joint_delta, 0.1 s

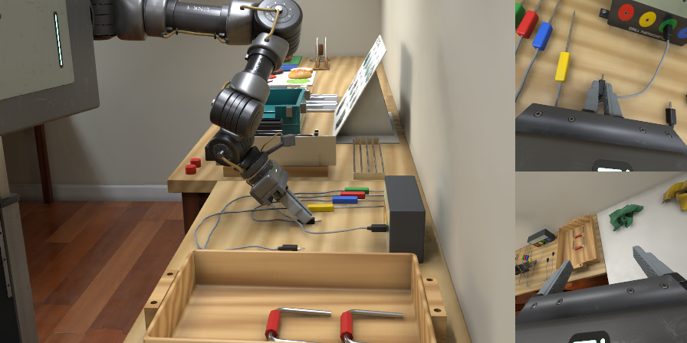R joints 36 102 -32 128 -33 4 -66, 477 -433 324, 72 39 -58, 35 -92 -18, 110. L joints 86 29 -130 117 -74 -62 29, 515 315 18, 63 26 -73, 37 -93 0, 11. Torso joints 790. Camera 1069 -875 513, -46 84 -29, 88 47 -4

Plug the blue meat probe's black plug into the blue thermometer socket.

R500501496500504500498500 L516491497508485515520489 T501
